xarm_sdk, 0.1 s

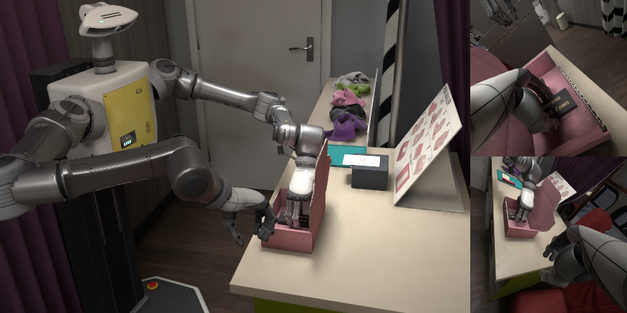R 646 -315 1019, 5 8 -100, 56 82 9, 28, tips 15 29 134, 25 72 135, 7 73 135, -11 73 131. L 645 10 869, 0 0 -100, -10 99 0, 43, tips 13 -19 134, 26 -78 136, 7 -78 135, -11 -47 60. Base. Camera 995 -1055 1581, -41 81 -41, 91 42 -7
right.set_servo_cartesian([646.3, -314.7, 1019.5, 174.7, -0.2, 145.6])
right.set_gripper_position(229)
right.move_thumb(15.0, 28.5, 134.0)
right.move_index(25.3, 72.3, 135.0)
right.move_middle(6.9, 73.0, 135.1)
right.move_ring(-11.4, 72.9, 131.3)
left.set_servo_cartesian([645.2, 9.7, 868.9, -179.9, -0.2, -174.2])
left.set_gripper_position(352)
left.move_thumb(13.4, -19.2, 134.0)
left.move_index(25.7, -78.3, 135.6)
left.move_middle(7.2, -78.4, 135.3)
left.move_ring(-11.2, -47.0, 60.3)
base.move(0.0, 0.0, 0.0)

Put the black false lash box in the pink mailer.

right.set_gripper_position(227)
right.move_thumb(14.7, 27.9, 134.0)
right.move_middle(7.0, 73.0, 135.1)
left.set_servo_cartesian([645.4, 9.6, 868.4, -180.0, -0.2, -174.2])
left.set_gripper_position(364)
left.move_thumb(13.5, -18.5, 134.0)
left.move_index(25.7, -79.3, 135.6)
left.move_middle(7.2, -79.4, 135.3)
left.move_ring(-11.2, -47.1, 60.3)
